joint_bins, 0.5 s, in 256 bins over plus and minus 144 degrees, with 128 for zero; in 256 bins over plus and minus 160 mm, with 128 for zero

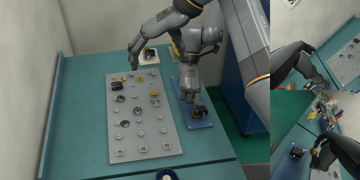R joints 28 57 -63 128 54 -46 -17, 393 -33 85, 9 2 -100, 7 100 3, 12, tips 17 26 107, 26 65 109, 6 45 65, -13 42 58. L joints 53 54 -40 137 49 -104 75, 497 92 368, 0 0 -100, -100 0 0, 96, tips 17 13 122, 29 -106 123, 6 -107 125, -18 -107 121. Torso joints 744. Camera 516 642 753, 7 -75 -66, -100 -1 -8

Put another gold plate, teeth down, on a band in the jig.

126 129 127 130 126 128 129 21 128 128 128 128 128 128 128 128 128 128 128 128 128 128 128 128 128 128 128 255 128 128 128 128 128 128 128 128 128 128 128 128 128
